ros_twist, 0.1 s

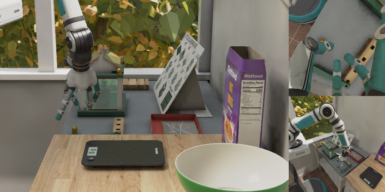R 479 -161 105, -6 34 -94, 97 -20 -13, 30, tips 0 -23 147, 108 -35 133, 13 19 147, -13 19 147, -113 -36 129. Base. Camera 809 -1714 594, -7 96 -28, 100 8 1

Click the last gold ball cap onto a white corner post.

twist: {linear: {x: -0.093, y: -0.092, z: -0.142}, angular: {x: -0.02, y: -0.05, z: -0.07}}
gripper: {position: 0.030}
thumb: {thumb_x: 0.000, thumb_y: 0.000, thumb_z: 0.000}
index: {index_x: 0.000, index_y: 0.000, index_z: 0.000}
middle: {middle_x: 0.000, middle_y: 0.000, middle_z: 0.000}
ring: {ring_x: 0.000, ring_y: 0.000, ring_z: 0.000}
little: {little_x: 0.000, little_y: 0.000, little_z: 0.000}
cmd_vel: {linear: {x: 0.000, y: 0.000}, angular: {z: 0.00}}
